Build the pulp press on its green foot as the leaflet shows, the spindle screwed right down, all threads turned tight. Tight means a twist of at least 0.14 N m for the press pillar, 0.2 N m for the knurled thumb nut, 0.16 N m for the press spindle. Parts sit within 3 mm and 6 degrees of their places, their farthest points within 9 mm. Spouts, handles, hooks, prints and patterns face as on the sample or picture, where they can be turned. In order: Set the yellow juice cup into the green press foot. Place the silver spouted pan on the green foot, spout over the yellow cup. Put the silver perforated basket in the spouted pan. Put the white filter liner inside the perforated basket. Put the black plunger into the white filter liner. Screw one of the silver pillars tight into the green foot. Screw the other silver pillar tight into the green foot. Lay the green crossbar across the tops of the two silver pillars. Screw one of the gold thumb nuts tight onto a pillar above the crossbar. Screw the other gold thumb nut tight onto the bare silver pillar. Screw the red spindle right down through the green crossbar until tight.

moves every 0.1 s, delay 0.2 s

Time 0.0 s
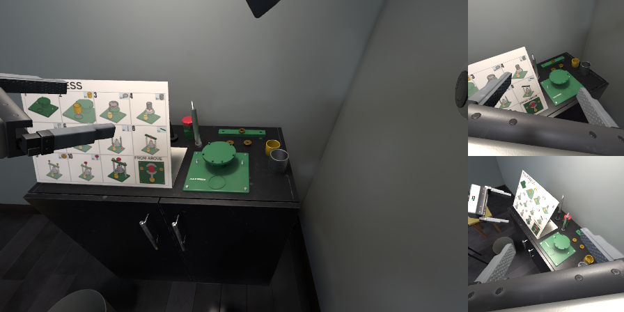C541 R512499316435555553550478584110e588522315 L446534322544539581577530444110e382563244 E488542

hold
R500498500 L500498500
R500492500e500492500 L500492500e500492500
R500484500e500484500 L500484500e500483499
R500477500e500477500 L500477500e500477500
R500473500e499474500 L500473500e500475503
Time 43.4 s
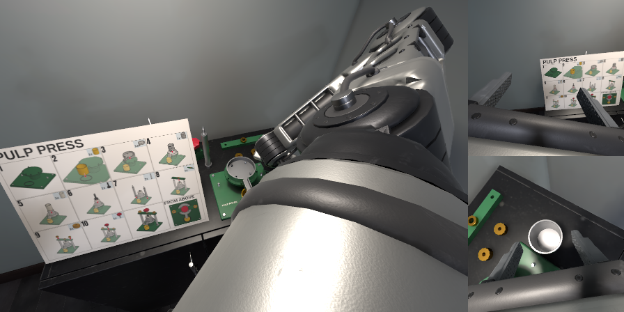C547 R538624362528582551588500452082e573528344 L399533258474539588594530514110e410561157 E443547

R503509505
hold
R500501501
hold
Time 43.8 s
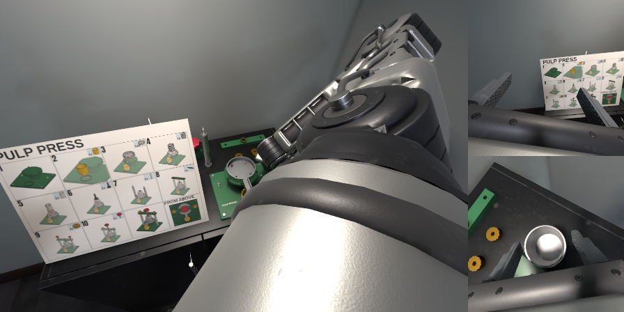C547 R540629365528582551588500452082e571530345 L399533258474539588594530514110e410561157 E443547

hold
R500500500499500500470
hold
hold
hold
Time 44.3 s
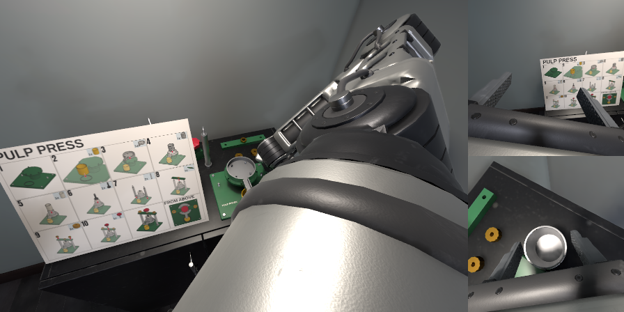C547 R540630366528582550588500452080e571530345 L399533258474539588594530514110e410561157 E443547

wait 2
R500489500
R500476500e516488489
R500463499
R499454499501500501500
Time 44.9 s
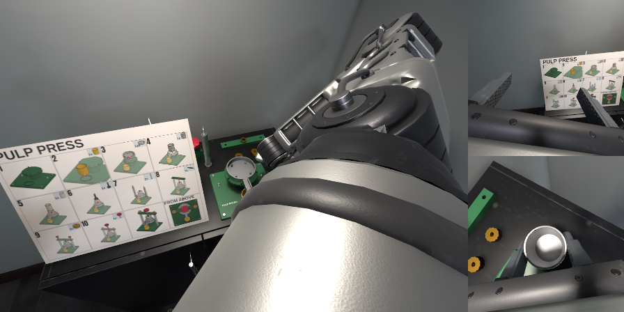C547 R540628366528582550588499452057e572529344 L399533258474539588594530514110e410561157 E443547

R493450497
R483453494
R468466490
R456481486
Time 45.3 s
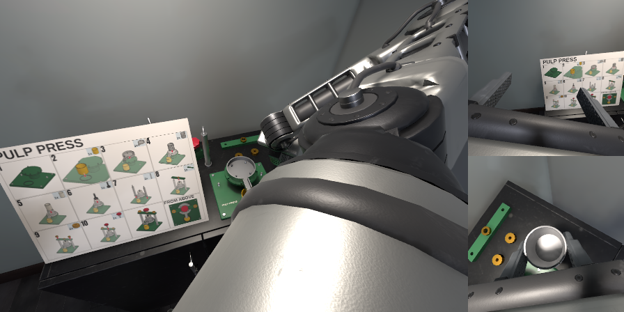C547 R539609365527582550588501452057e581520336 L399532258474539588594530514110e410561158 E443547

R451493485
R453498485
R459500486
R466503489
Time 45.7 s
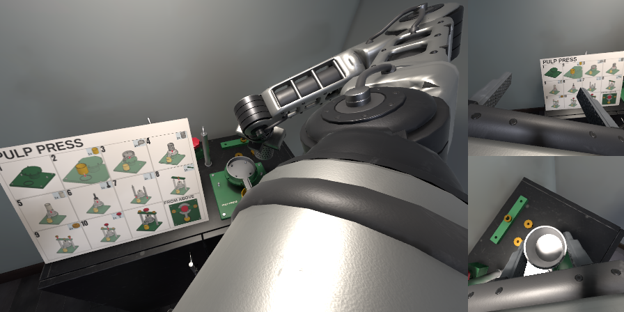C547 R523599360527582550588500452057e574527343 L399532258474539588594530514110e410561158 E443547

R479511494
R492517497
R499517499e494502503
R500512500
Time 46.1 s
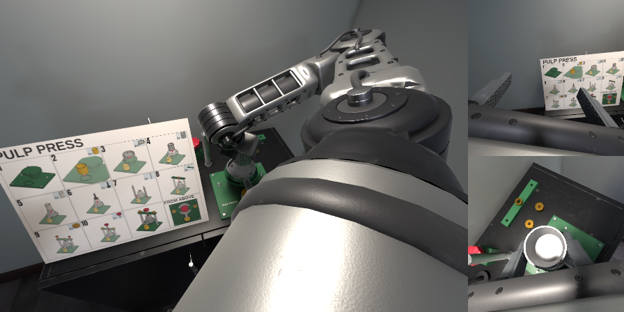C547 R509601355527582551588500452057e559536351 L399533258474539588594530514110e410561158 E443547

R499506500
R500502499500499500500
hold
hold
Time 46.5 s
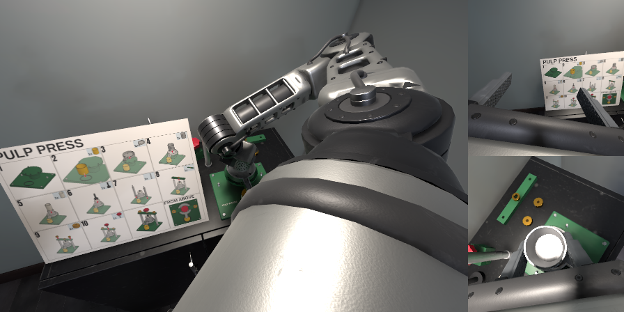C547 R508606355527582551588500452057e556537352 L399533258474539588594530514110e410561157 E443547

R500500500
R500501500
R500502500
R500503500499500500500
R500504500
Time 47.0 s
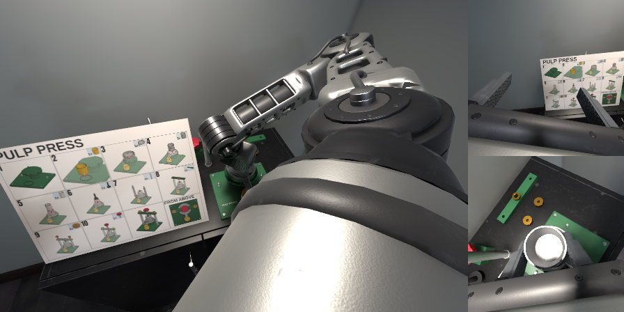C547 R508607355527582551588501453057e556537352 L399533258474539588594530514110e410561157 E443547

R500505500
R500505500
R500505500
R500505500
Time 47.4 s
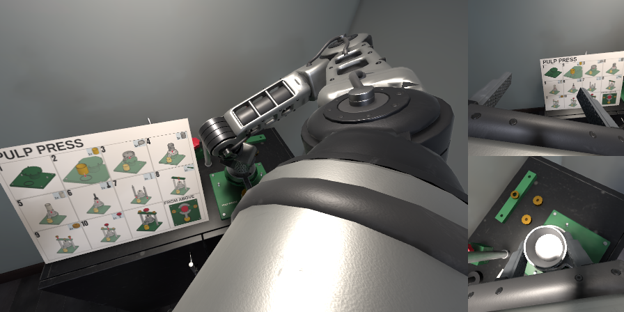C547 R508609355527582550588500453057e556538352 L399533258474539588594530514110e410561157 E443547

R500505500
R500504500
R500504500
R500505500
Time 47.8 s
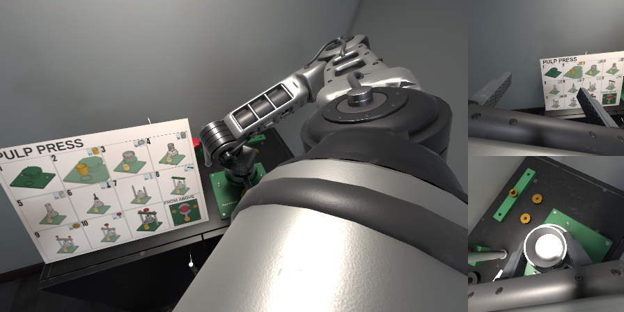C547 R508611355527582550588500453057e555538352 L399533258474539588594530514110e410561157 E443547

R500505500
R500505500
hold
R500500500
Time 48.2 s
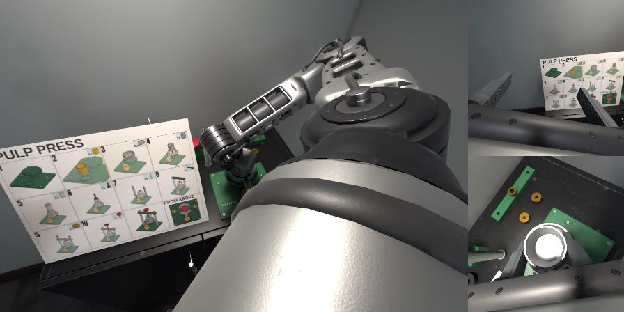C547 R508613355527582550588500453057e555539353 L399533258474539588594530514110e410561157 E443547

hold
hold
hold
hold
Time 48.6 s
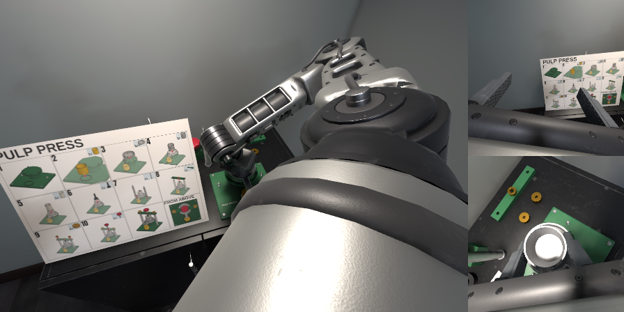C547 R508613355527582550588500453057e555539352 L399533258474539588594530514110e410561157 E443547

hold
R500500500500500500519
hold
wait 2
R499497499
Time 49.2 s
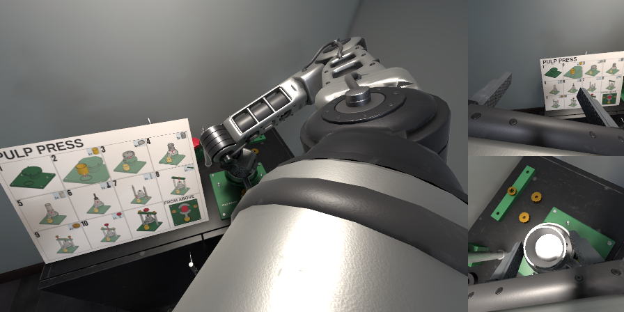C547 R508613355527582550588500453076e555539353 L399533258474539588594530514110e410561157 E443547

R497487495
R495475492
R495462496498500501500
R495455504496500502492
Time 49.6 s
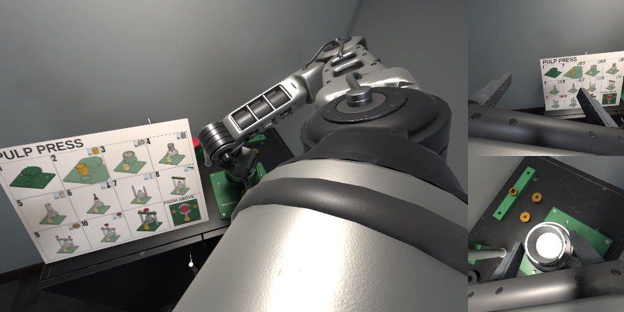C547 R508611354527582550588500453076e555539353 L399533258474539588594530514110e410561157 E443547

R489456515496500502500
R480462522496499502500
R469471523495493502500
R462479521495487502500
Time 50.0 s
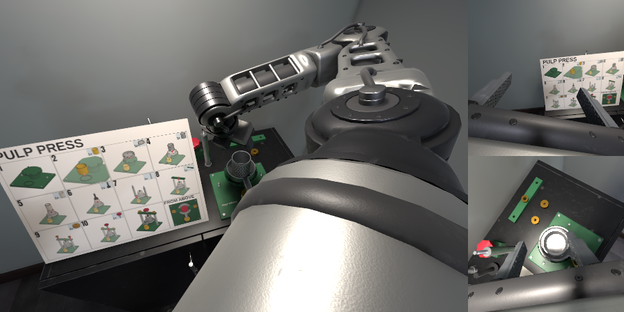C547 R503591357524585546588500453068e558534352 L399533258474539588594530514110e410561158 E443547

R458485517496483502500
R457488514496482502500
R455491511496482501500
R454493508496481501500e472498507
